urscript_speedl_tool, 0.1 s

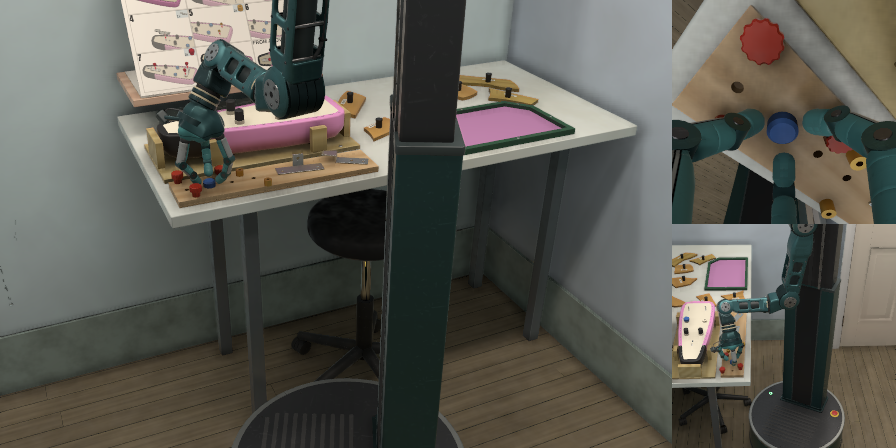R -263 711 1452, 5 100 1, 78 -4 62, 34, tips 0 -26 152, 22 13 152, -22 13 152. Base. Camera 1549, 0 49 87, 100 -1 0

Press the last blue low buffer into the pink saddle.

speedl(in_tool([0.000, 0.002, 0.024, 0.00, 0.00, 0.00]), a=5)
rq_move(208)
set_thumb([0.000, 0.000, 0.000])
set_index([0.000, 0.000, 0.000])
set_middle([0.000, 0.000, 0.000])
set_base([0.000, 0.000, 0.00])
